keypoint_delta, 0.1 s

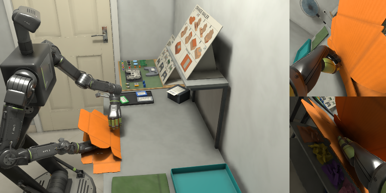R -299 1140 1252, 37 91 15, 71 -39 59, 29, tips 55 104 74, 27 143 97, 5 153 102, -17 145 97, -40 123 85. L -202 1033 1366, 0 100 -6, 1 6 100, 4, tips 15 -39 124, 20 -56 123, 4 -58 125, -12 -56 122, -28 -57 110. Base. Camera 1850, -1 52 86, 100 1 0

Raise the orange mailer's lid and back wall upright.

R500513503502498494481514478t500498504i502485513m503491508r500499501l500500500 L493511500498501498499501507t500496500i500499502m500504500r500505500l500504500 B500500500
